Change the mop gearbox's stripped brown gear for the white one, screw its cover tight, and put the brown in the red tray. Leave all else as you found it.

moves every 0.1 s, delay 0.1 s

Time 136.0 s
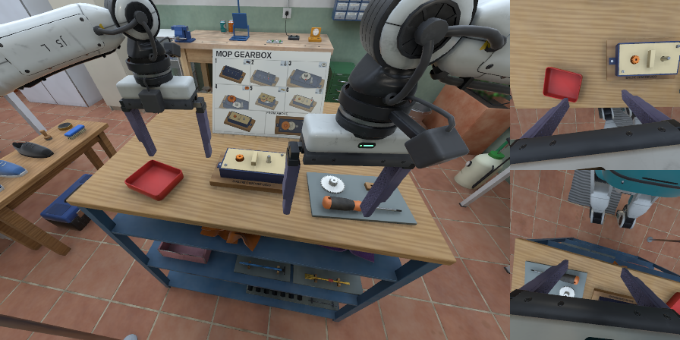C545 R533575300500600500400500504128e605519284 L456578342500600500600500497128e402525292

hold
R500497500 L500497500
R500490500e500491500 L500490500e500491500
R500482500e500482500 L500482500e500482500
R500477500e500478500 L500477500e500478500
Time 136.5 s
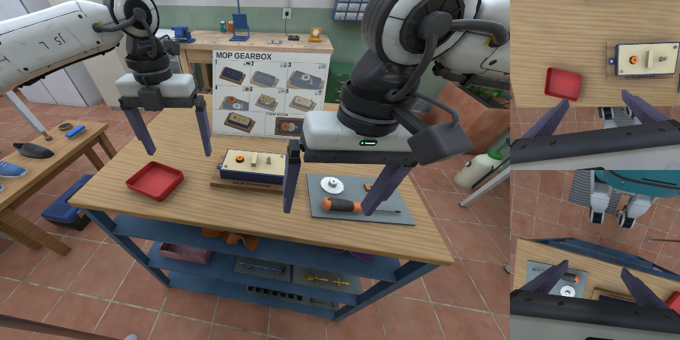C545 R533574300500600500400500504128e605519284 L455577342500600500600500497128e402525292

R500475500e499477500 L500475500e501477500
R500478500e499478500 L500478500e500478500
R500482500e500480500 L500482500e500480500
R500487500e501483500 L500487500e499483500
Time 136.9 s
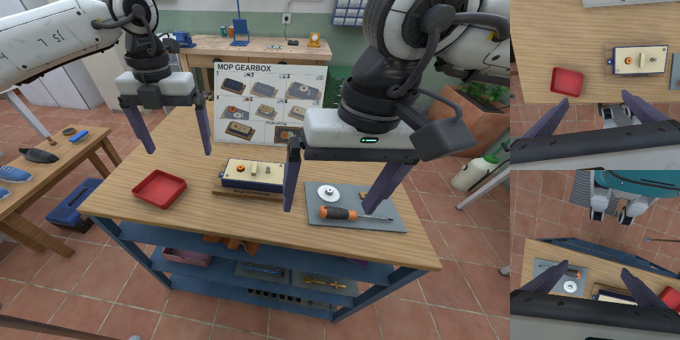C545 R533574300500600500400500504128e605518284 L455577342500600500600500497128e402525292

hold
hold
R500500500
hold
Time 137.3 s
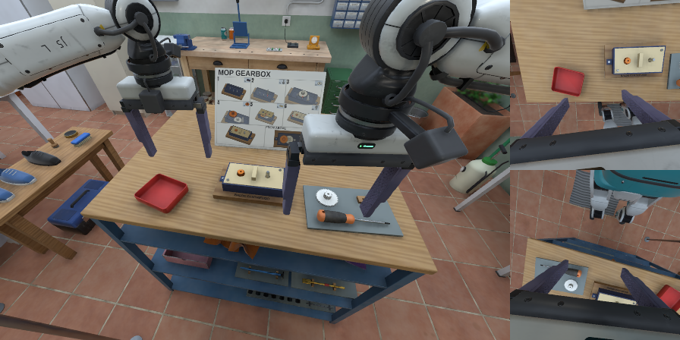C545 R533575300500600500400500504128e605519284 L455578342500600500600500497128e402525292

hold
B500500498
B500500488
B500500471
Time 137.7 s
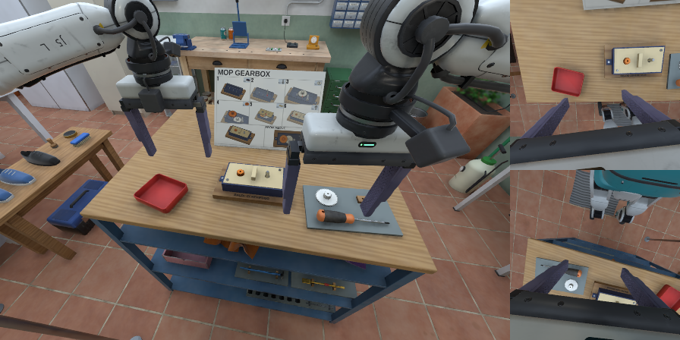C545 R533575300500600500400500504128e605519284 L456578342500600500600500497128e402525292

B500500455
R502500500 L502499500 B500500444
L502500500 B500500441
L501500500 B500500447
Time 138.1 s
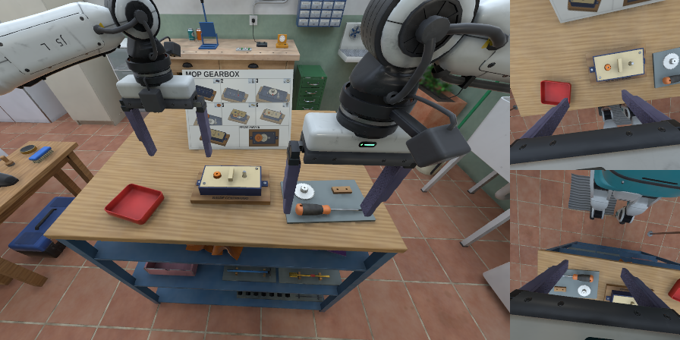C545 R533575300500600500400500504128e605519284 L456578342500600500600500497128e402525292

B500500459
B500500476
L498500500
R498500500
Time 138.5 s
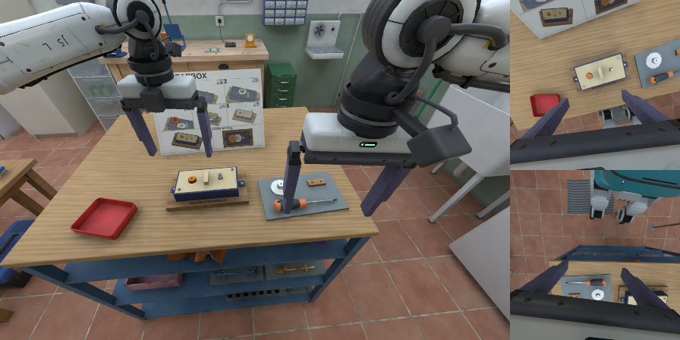C545 R533575300500600500400500504128e605519284 L456578342500600500600500497128e402525292

L498500500
R500500500
hold
hold
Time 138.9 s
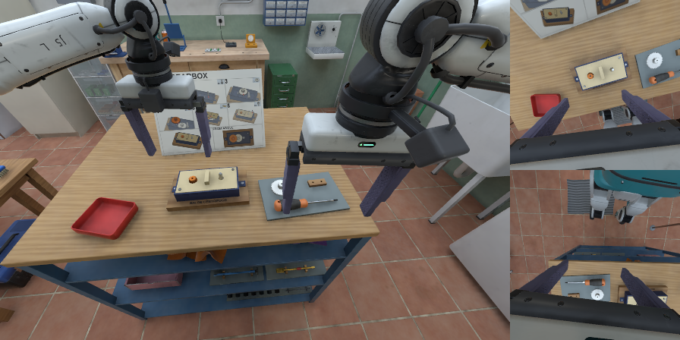C545 R533575300500600500400500504128e605519284 L455578342500600500600500497128e401525292

hold
R500510513500513500488
R501520526500527500474
R502525533500534500500
R502527536500537500473
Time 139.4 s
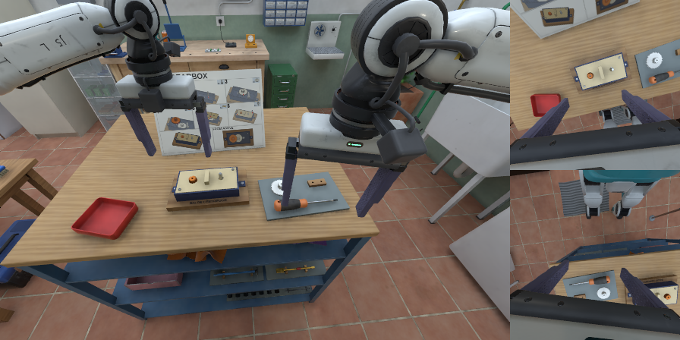C545 R533580307500600500405500530104e604522286 L455578342500600500600500497128e402525292

R502528538500539500500
R501528538501539500485e490509508
R501529538501539500500e489508508
R501528538501538500489
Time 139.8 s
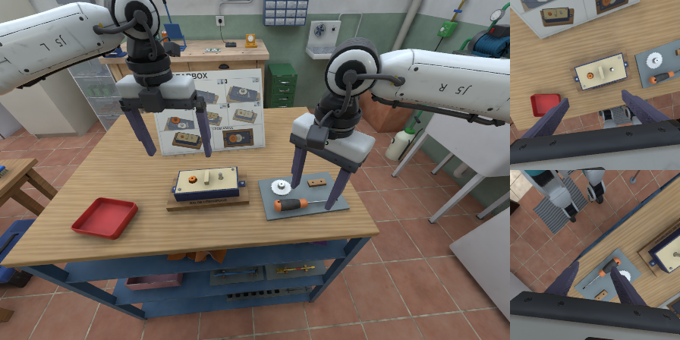C545 R534593324500600499438501578072e599526289 L455578342500600500600500497128e402525292

R502526535501535500500
R502522529501530500500
R500512517502518500500
R500504506
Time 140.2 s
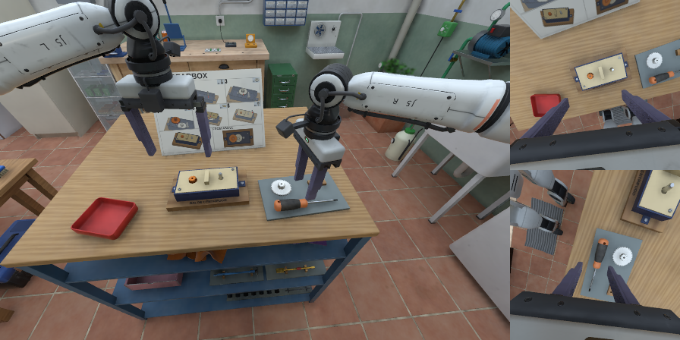C545 R534604337500600499482501598060e594531293 L455578342500600500600500497128e402525292

hold
hold
R501511500
R502523500500500500500
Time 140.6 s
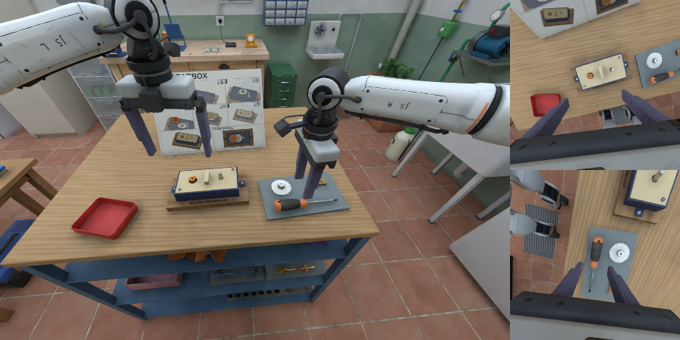C545 R534604338500600500484500599060e594532293 L455578342500600500600500497128e402525292

R502531499
R502532500
R501529500
R500523500
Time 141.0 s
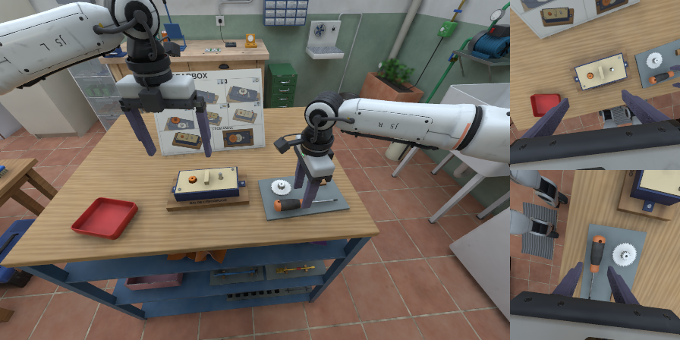C545 R535618338500600500484500599060e594539293 L455578342500600500600500497128e402525292

R500517500
R500512500
R500506500
R500502500
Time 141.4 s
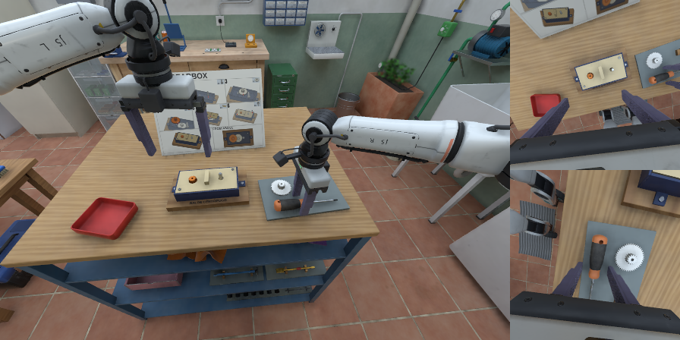C545 R535625338500600500484500599060e593541293 L455578342500600500600500497128e402525292

hold
R500500500500500500460
R500500500500500500460
R500500500500500500460
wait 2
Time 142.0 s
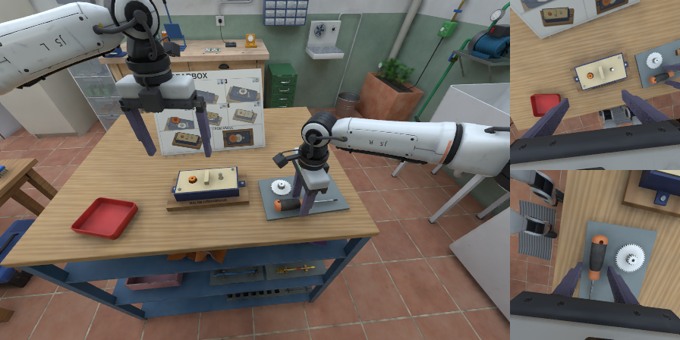C545 R535625338500600500484500599048e593541293 L455578342500600500600500497128e402525292

R500500500500500500462
hold
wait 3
R500490500
R500479500
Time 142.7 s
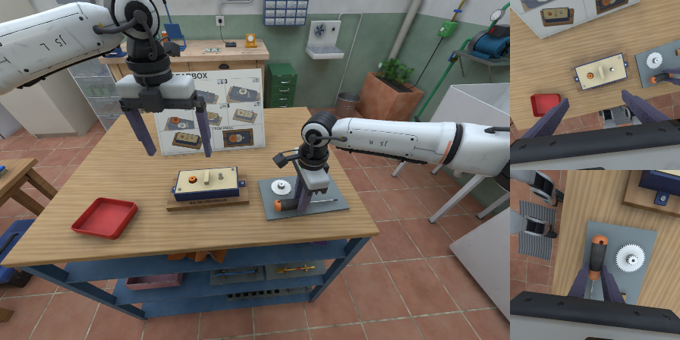C545 R535625338500600500484500599028e594541293 L455578342500600500600500497128e402525292

R500465500
R498456499500500501500
R491457496500501505500
R483464492500503510500
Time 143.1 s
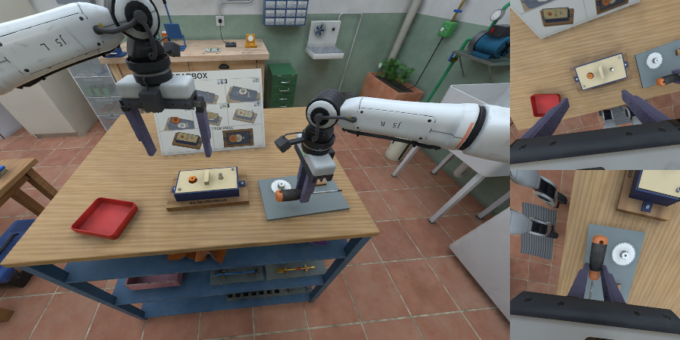C545 R534608338498600501484499599028e596533292 L455578342500600500600500497128e402525292

R475473489501505517500e518496490
R468478486502506523500e523503487
R464481484501506525500e525511485
R463482483500506526500e524515484 L502499498500500499487
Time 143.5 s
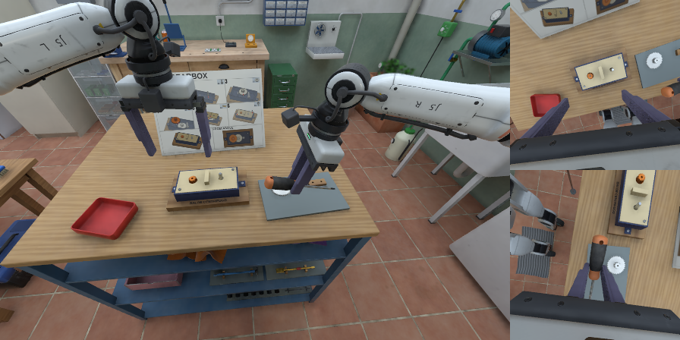C545 R522597332471596504493494600028e605534287 L455578342500600500600500497128e402525292

R463482483500506526500 L511493491499501495500
R463481483499506526500 L522484482499502490468
R463479483498505527500 L531478474499503486500
R464479483498504527500 L536476470498503483460
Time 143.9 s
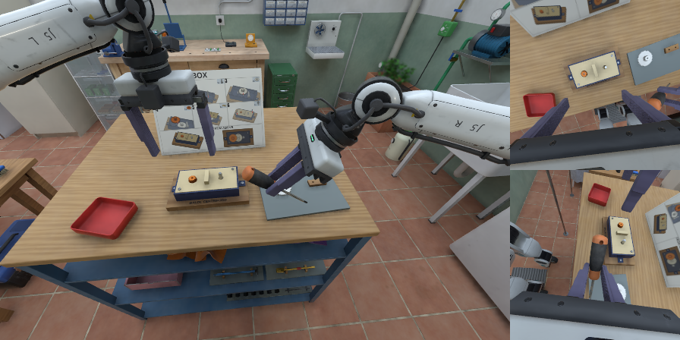C545 R506588325437577508505494600028e613542280 L462573337511599499599489495121e399525290

R466480483498504525500 L538475469498503482468
R471482486498504522500 L537474470498503482475
R483489492499502514500 L533476473499503484500
R494496497 L527481478499502487500e494501496
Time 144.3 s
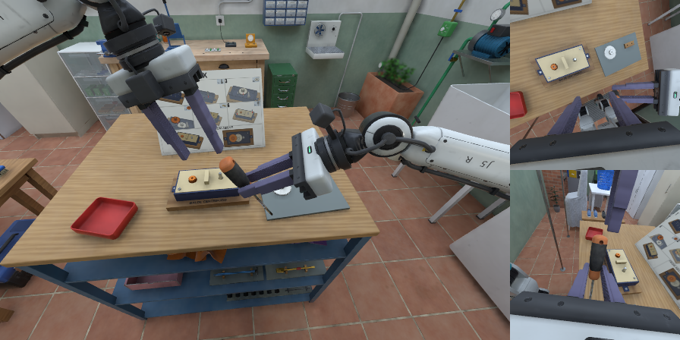C545 R492580318415552510512500599028e616550276 L478562324536593496593464491064e395526288

L515490487499502492500e496499497
L505496496499501497500
hold
hold
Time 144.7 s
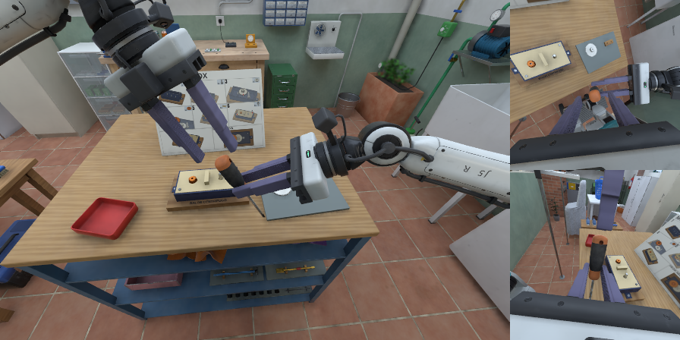C545 R492580318414550510512500599028e616551276 L484558319544590495589455489064e394526287

L505511499
L510522498
L512527498
L513526499
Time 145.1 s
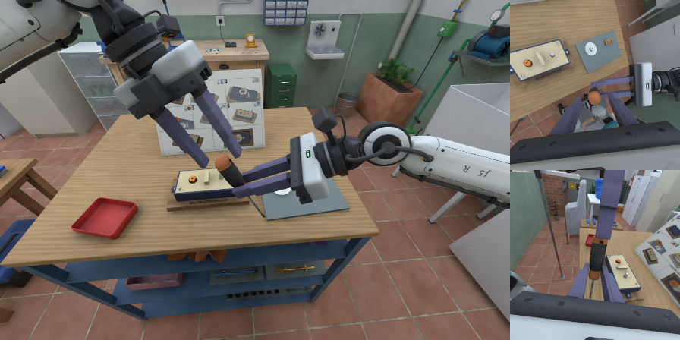C545 R492580318414550510512500599028e616551276 L487564318544589495589455489064e395530288

L512523498
L509518499
L504510500
hold
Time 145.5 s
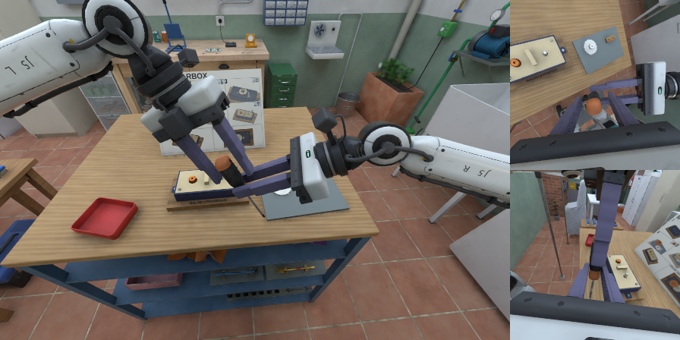C545 R492580318414550510512500599028e616551276 L491574318544590494589455489064e396533290

L500500500
L500500500500500500460
L500500500500500500460
L500500500500500500460
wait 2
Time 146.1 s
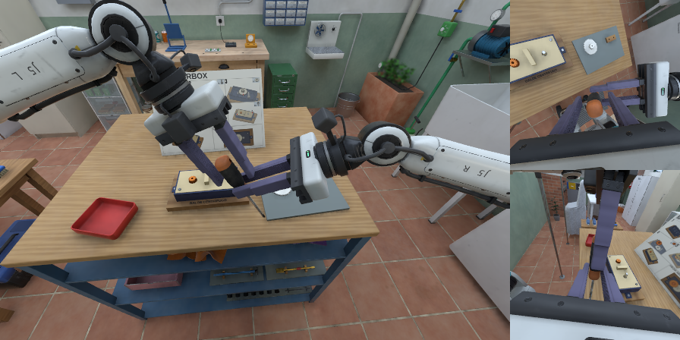C545 R492580318414550510512500599028e616551276 L492574318544589494589455489056e396533290

L500500500500500500460
L501499499500500500471
hold
hold
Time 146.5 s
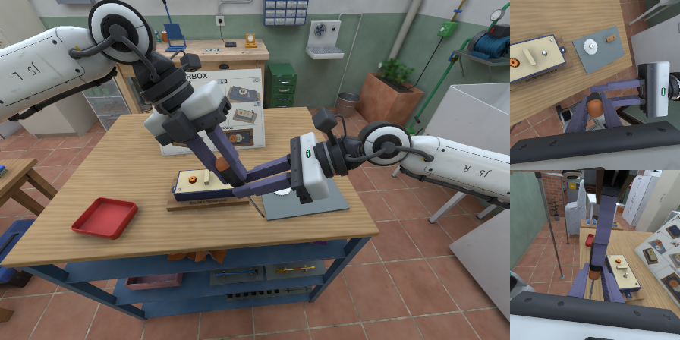C545 R492580318414550510512500599028e616551276 L491574318544590495589456489029e397533290

L500500500
hold
hold
R500500500500500500536
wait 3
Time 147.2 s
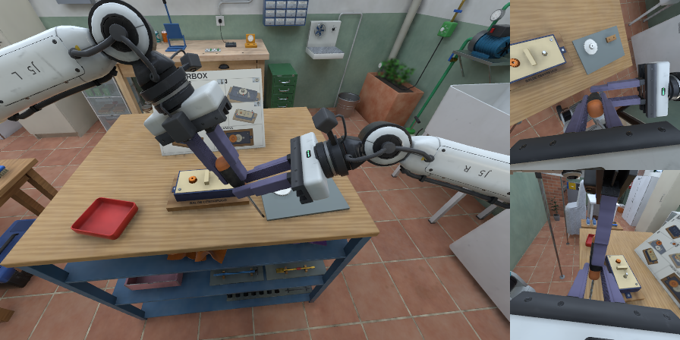C545 R492580318414550510512500599045e616551276 L491574318544590495589456489029e397533290

hold
hold
R505497499
R515491498
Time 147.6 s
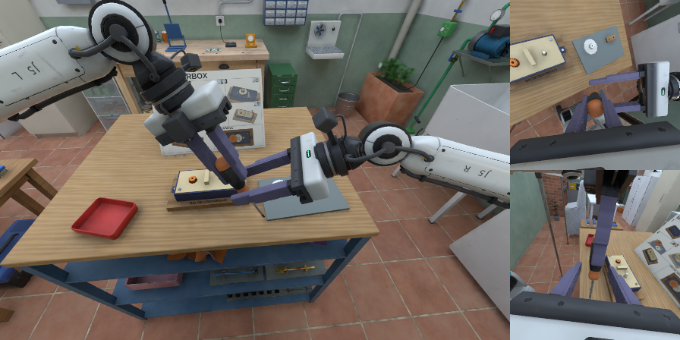C545 R492580318414550510512500599064e617551275 L491574318544590494589456489029e397533290

R526485497
R534480496
R534480495
R529484496
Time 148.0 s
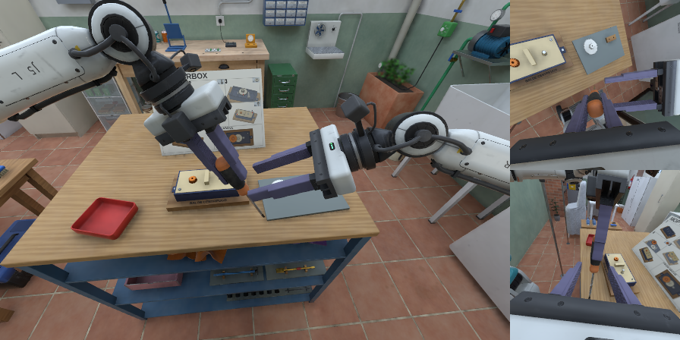C545 R504572316414550511512500599064e625548266 L491574318544590494589455489029e396533290

R519489498
R508495499
hold
hold
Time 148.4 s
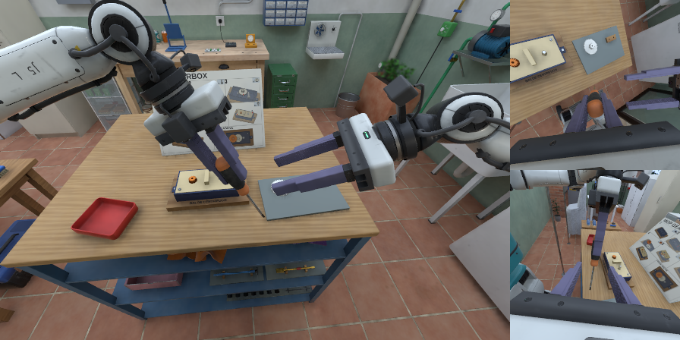C545 R511568316414550510512500599064e628547262 L491574318544590494589456489029e396533290

R517503500498501492500 L498497514499495504500
R534506499495502483500e504480496 L495494528497490508500
R543506498494503478500 L494493538496487511500
R545506497494503477503 L493492544497485513500
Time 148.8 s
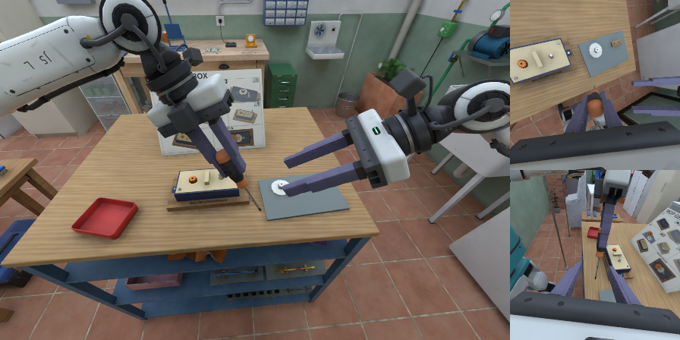C545 R521571315424564509514502599064e629541261 L490573326537593495593463500029e404529294

R548506498494503476500 L492491546497484514500
R549506498494504476504 L492490546498484514500
R548505498495504476500 L492491546500483513500
R548504497495504476500 L492491545501483513500
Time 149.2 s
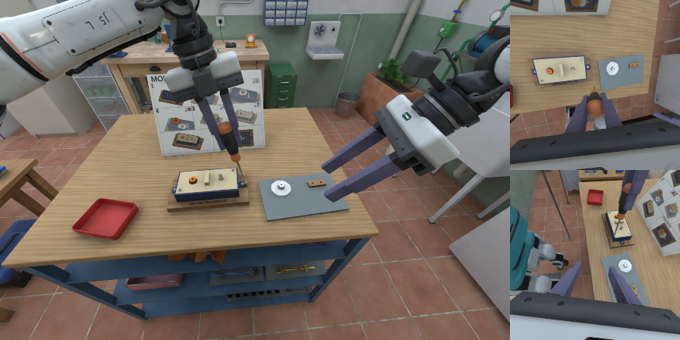C545 R542573314451587506521505598068e628535262 L487569346518598497596483524029e423521300

R543503497496503478500e495484505 L493492539501486511500
R537503498497503481500 L494494532501488509500
R535502498497503482500 L495498526502490508500
R537501498497503481503 L497506516502494505500
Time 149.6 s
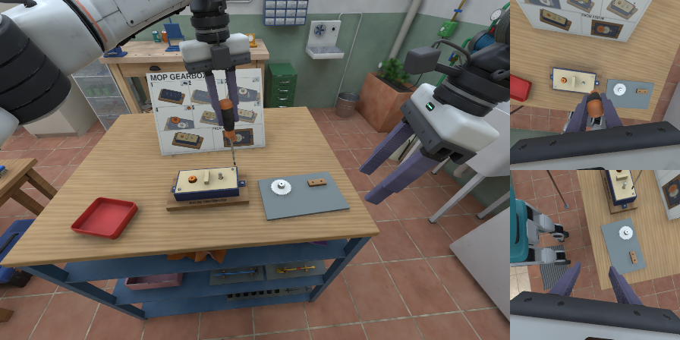C545 R560573313480598503527503596068e627528263 L483565362504600498590498544029e445517301

R535501498497503482500 L499513507
R520500499498502489500 L499510503
R506500500 L499504501
hold
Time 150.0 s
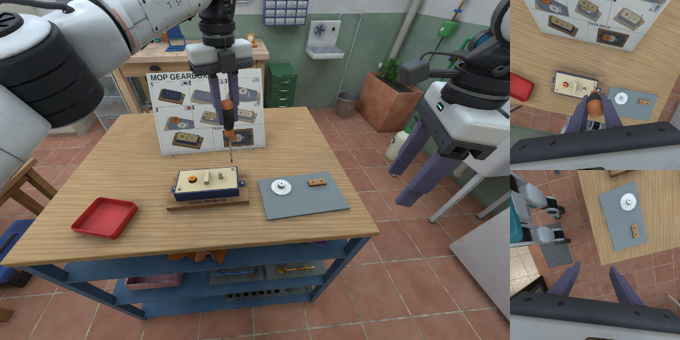C545 R572574312500600500531500595071e626527264 L483569365500600500588500547029e447518301

hold
hold
hold
L500508501
L501516501
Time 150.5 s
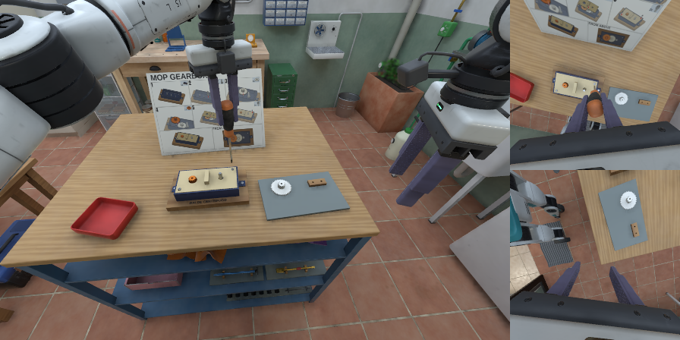C545 R572574312500600500531500595071e626527265 L483569365501600500588499547029e446519302

L501515501
L500509501
L500506500
L500504500
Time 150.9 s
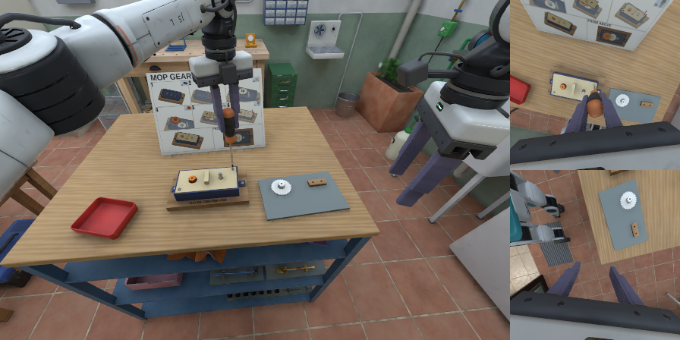C545 R572574312500600500531500595071e626527265 L483575365500600500589500547029e445522302

L500503500
L500503500
L500503500
hold
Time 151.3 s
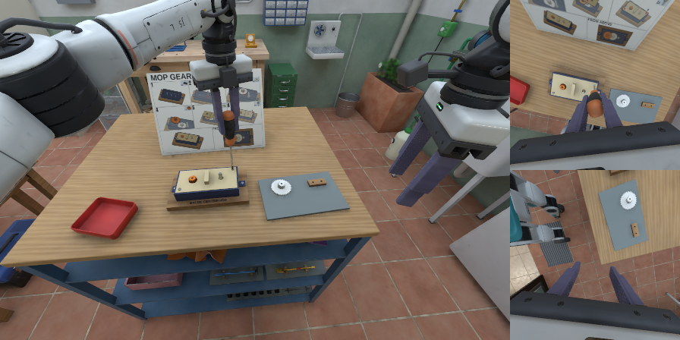C545 R572574312500600500531500595071e626527265 L483576365500600500588500547029e444522303

hold
L500503501500477500500
L500503501500454500500
L499503501500447500500
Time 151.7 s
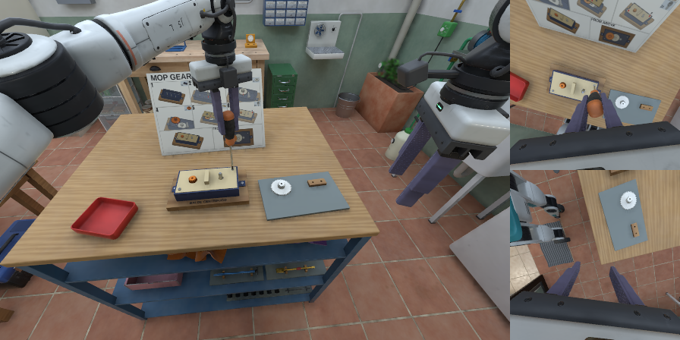C545 R572574312500600500531500595071e626527265 L483576366500600500575500566029e444522303

L499503501500447500500
L499503501500446500500
L499503501500445500500
L499502500500446500500e496496499
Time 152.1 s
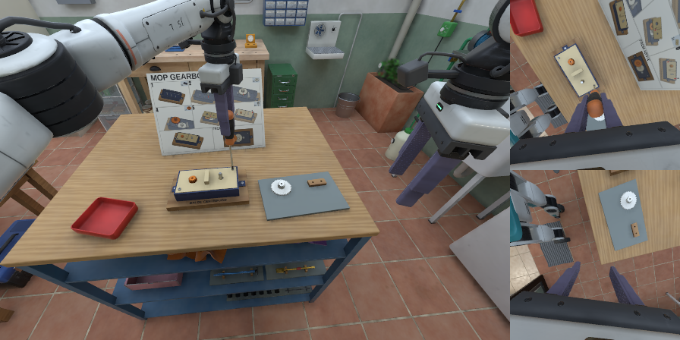C545 R572574312500600500531500595071e626527265 L482577366500600500503500600029e444522302

L499501500500446500500
L499502500500446500500
L500502499500446500500
L500502499500446500500
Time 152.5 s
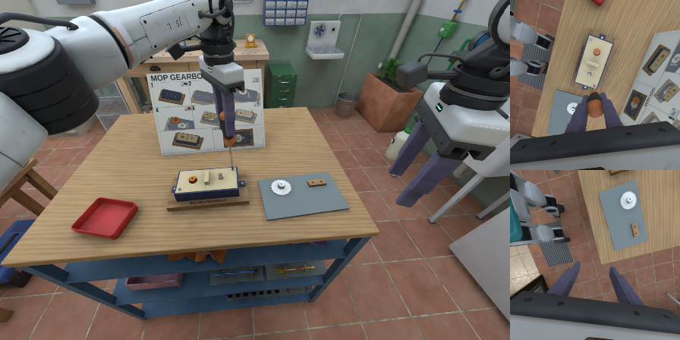C545 R572574312500600500531500595071e626527265 L482577365500600500428501570029e443521302

L500502500500447500500
L500501500500447500500
L500501499500446500500
L501501499500446500500
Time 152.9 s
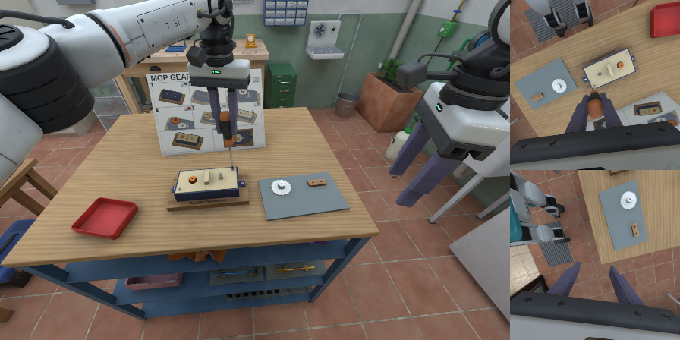C545 R572574312500600500531500595071e626527265 L482577365500600500400500495029e442520302

L501501500500446500500
L501501500500446501500
L501502500500447501500
L501502500500447500500
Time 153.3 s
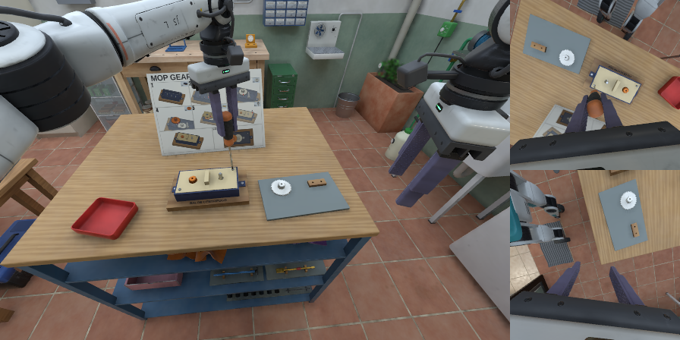C545 R572574312500600500531500595071e626527265 L482577364500600500436500423029e442520302

L501502500500446500500
L501502501500446500500
L501502501500450500500
L501502501500469500500
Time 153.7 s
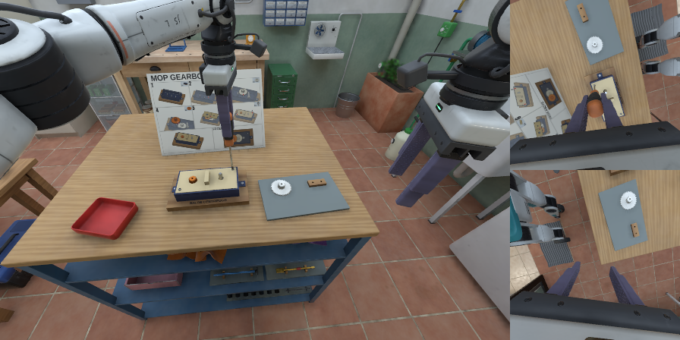C545 R572574312500600500531500595071e626527265 L483577364500600500512500401029e442519302

hold
L500502500500499500500
hold
hold
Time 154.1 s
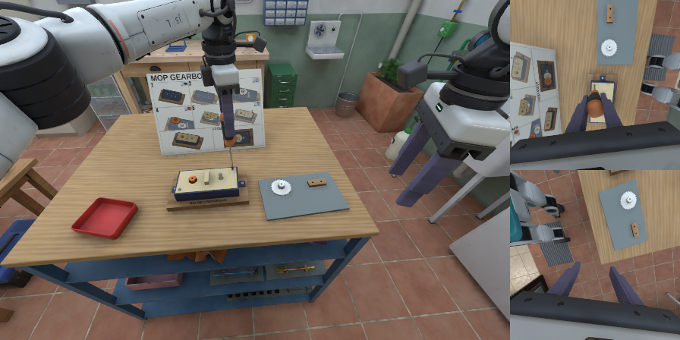C545 R572574312500600500531500595071e626527265 L483577364500600500530500405029e442519302

L500500501
L500498500500504500500
L500498500500525500500
L499498500500547500500
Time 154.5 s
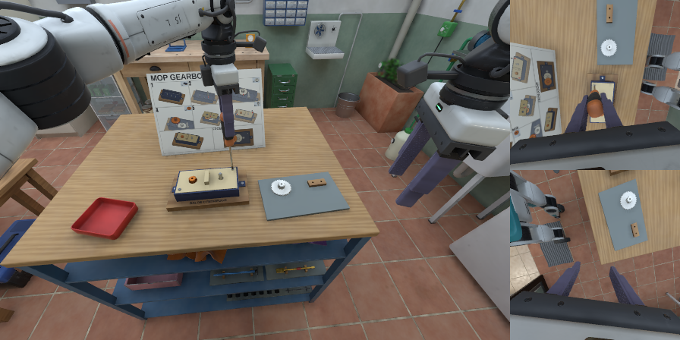C545 R572574312500600500531500595071e626527264 L483576364500600500523500403029e442519302

L499500500500556500500
L498500500500557500500
L498500500500558500500
L499499500501558500500
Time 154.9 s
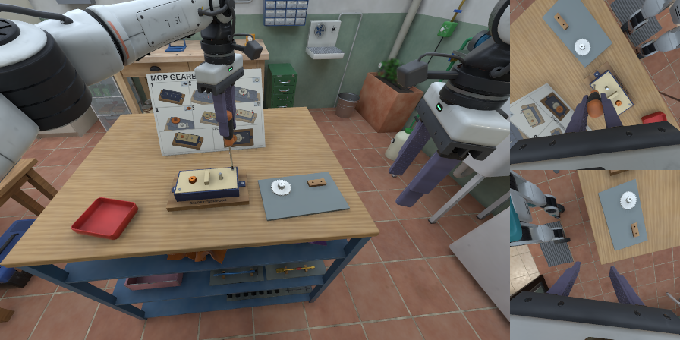C545 R572574312500600500531500595071e626527265 L482576364500600500442500418029e442520302

L499499501501557500500
L499500502500557500500
L500500501500558500500
L500500501500558500500
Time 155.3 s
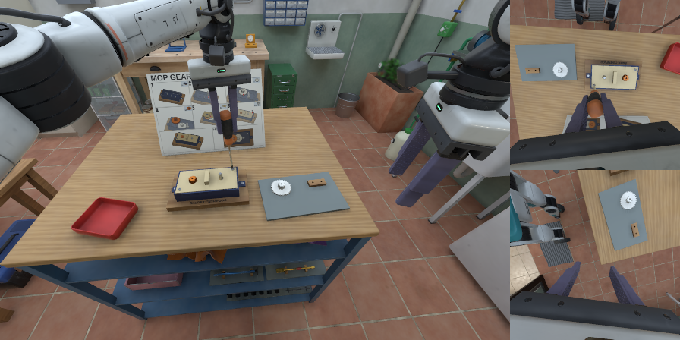C545 R572574312500600500531500595071e626527265 L482576365500600500400500493029e442520302

L500500502500558500500
L500500502500558500500
L501500501500558500500
L501500501501558500500
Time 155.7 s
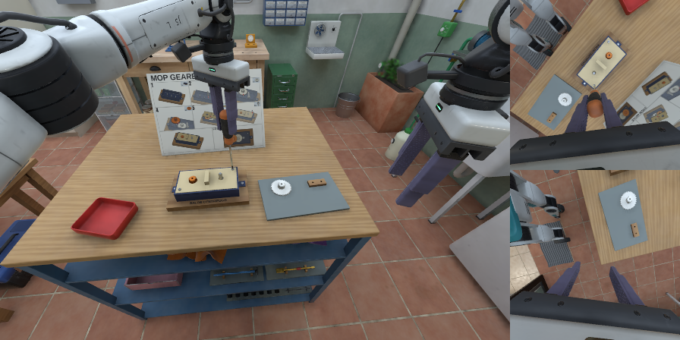C545 R572574312500600500531500595071e626527265 L482576365500600500432500573029e444521302

L501500501501558500500
L501500501500558500500
L502500501500558500500
L502500501500558500500
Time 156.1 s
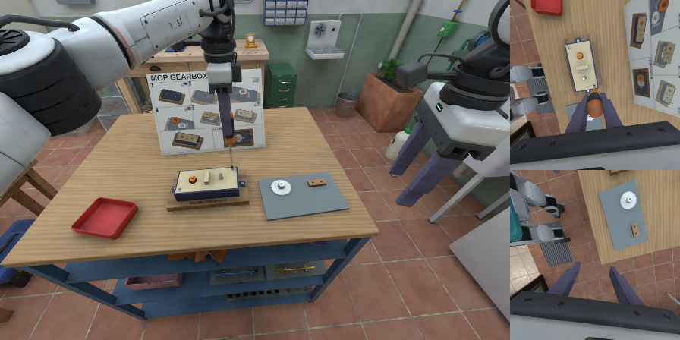C545 R572574312500600500531500595071e626527265 L482576366500600500503500600029e444522302

L502500500500558500500
L502500500500558500500
L501499499500558499500
L501500499500553499500
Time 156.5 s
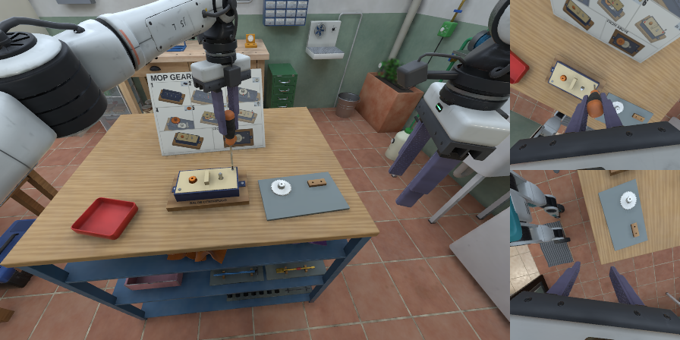C545 R572574312500600500531500595071e626527265 L483576365499600500580501561029e445522302

L500502500500533500500
L500504500500507500500
L500504501500477500500
L500503501500454500500
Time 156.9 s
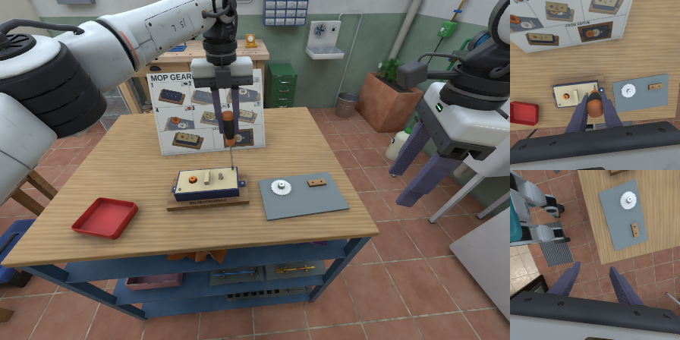C545 R572574312500600500531500595071e626527265 L483577365500600500598500521029e445522303

L499502501500443500500
L499502501500441499500
L499502501500441499500
L499502501500441500500
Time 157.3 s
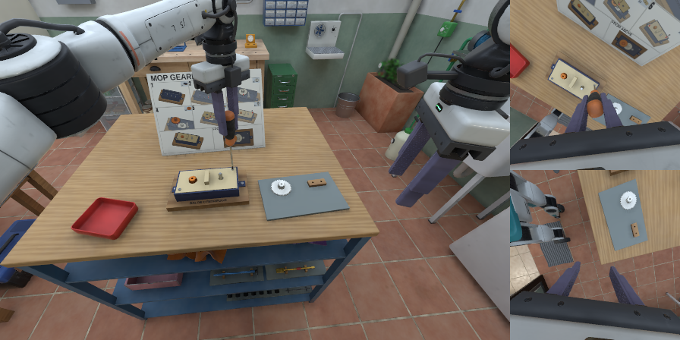C545 R572574312500600500531500595071e626527265 L483577366500600500550500587029e445522303

L499502501500441500500
L499502500501441500500e494496500
L499502500501441500500
L499502500500441500500
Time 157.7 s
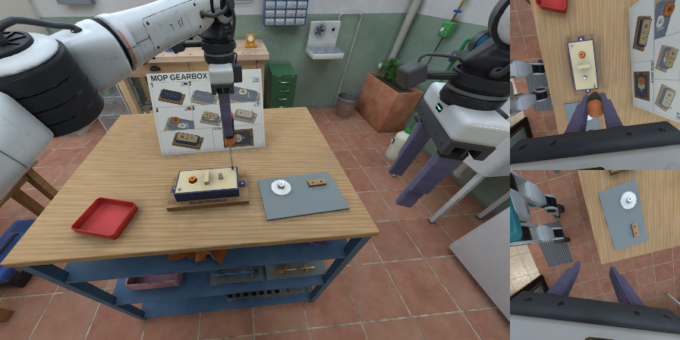C545 R572574312500600500531500595071e626527265 L482576365500600500475500597029e444521302

L499502500500441500500
L499502500500441500500
L500502499500441500500
L500502499500441501500
